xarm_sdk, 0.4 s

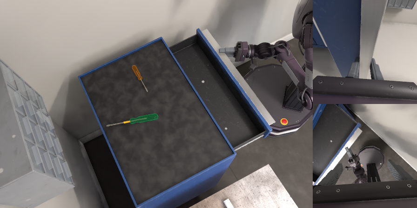R 438 74 1229, 0 0 -100, 0 -100 0, 110. L 418 196 916, 95 30 0, 0 0 100, 24. Camera 356 1026 2159, 21 -35 -91, -94 -31 -10
right.set_servo_cartesian([437.9, 73.9, 1229.1, 179.8, 0.1, 0.1])
right.set_gripper_position(850)
left.set_servo_cartesian([417.6, 196.0, 916.0, 89.9, -0.1, 107.3])
left.set_gripper_position(185)

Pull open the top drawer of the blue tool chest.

right.set_servo_cartesian([437.7, 73.3, 1229.1, 179.8, 0.1, 0.1])
left.set_servo_cartesian([410.1, 186.6, 915.3, 90.2, 0.1, 107.0])
left.set_gripper_position(0)
